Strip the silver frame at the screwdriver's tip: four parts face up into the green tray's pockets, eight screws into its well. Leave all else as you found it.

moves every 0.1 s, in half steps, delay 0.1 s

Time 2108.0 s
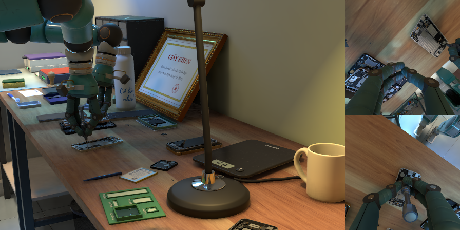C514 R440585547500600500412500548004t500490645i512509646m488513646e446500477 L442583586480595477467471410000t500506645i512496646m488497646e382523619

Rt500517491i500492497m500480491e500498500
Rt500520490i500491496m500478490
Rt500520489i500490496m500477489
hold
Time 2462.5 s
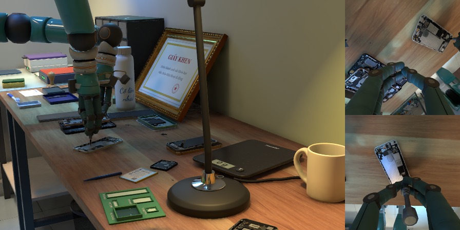C514 R443584546500600500553500415003t500491645i512509646m488513646e437478488 L443583586480595477467471410000t500506645i512496646m488497646e382523619

R500506500
R500504500
hold
R500504500t500516492i500493497m500481492
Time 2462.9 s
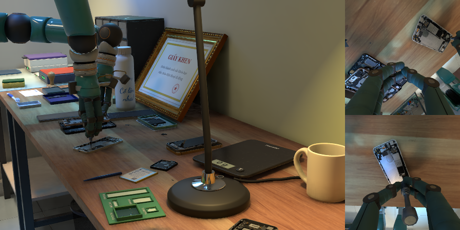C514 R443586546500600500553500415004t500490645i512509646m488513646e437479489 L443583586480595477467471410000t500506645i512496646m488497646e382523619

Rt500515492i500494497m500482492
Rt500516492i500493497m500481492
Rt500519490i500491496m500479490
Rt500521489i500489495m500478489
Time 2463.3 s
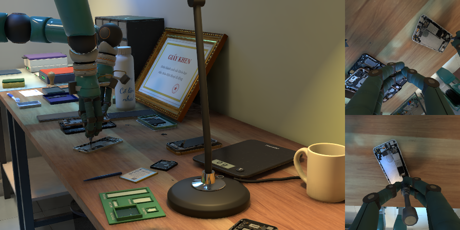C514 R443586546500600500553500415003t500491645i512509646m488513646e437479489 L442583586480595477467471410000t500506645i512496646m488497646e382523619

hold
hold
Ri500490496
hold
